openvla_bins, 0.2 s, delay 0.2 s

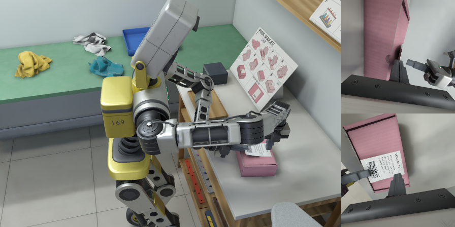R 409 138 1376, 0 73 69, 100 -2 2, 0. L 316 148 1414, 97 17 18, 25 -74 -63, 0. Base. Camera 1121, 0 -75 -66

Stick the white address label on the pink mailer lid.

127 136 137 127 128 128 1 128 128 128 128 128 128 0 128 128 128
